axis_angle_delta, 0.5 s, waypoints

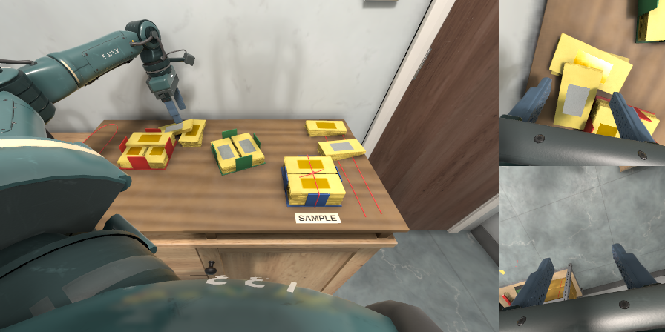R 252 -399 1039, 1 0 -100, 87 50 1, 76. L 443 552 941, 10 -16 -98, -75 -66 3, 76. Base. Head 35 45. Camera 96 47 1278, 58 41 -71, 57 -82 0

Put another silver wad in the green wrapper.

left position: 0.7 -0.9 -4.1; rotation: -0.66 -0.75 0.01 2.1; gripper: 7.3
base: 0.0 0.0 0.0
